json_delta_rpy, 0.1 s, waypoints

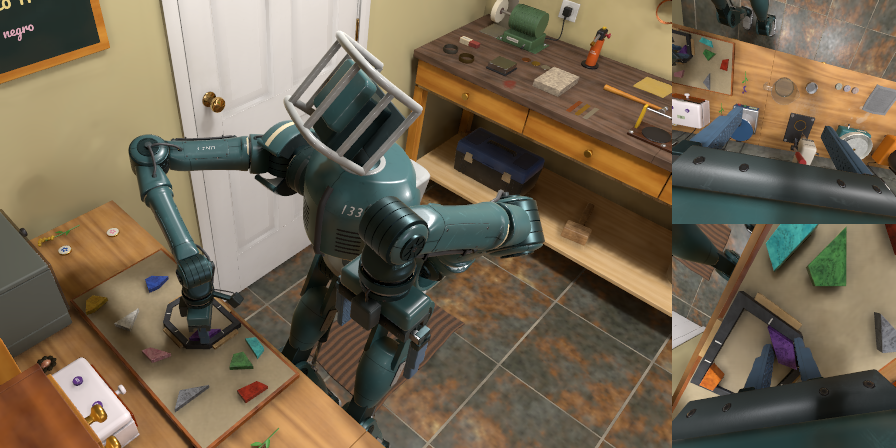R 397 -127 50, 1 0 -100, 65 76 1, 30. L 408 363 516, 0 0 -100, 0 100 0, 110. Base. Camera 797 626 1161, -55 -49 -68, -70 72 4

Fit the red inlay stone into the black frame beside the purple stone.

{"right": {"position": {"x": 0.1, "y": 7.1, "z": 15.0}, "rotation": {"roll": 0.0, "pitch": 0.4, "yaw": 0.5}, "grip": 0.40}, "left": {"position": {"x": 0.1, "y": -0.7, "z": 0.4}}, "base": {"forward": -0.1, "left": 0.1, "turn_left": 0.0}}
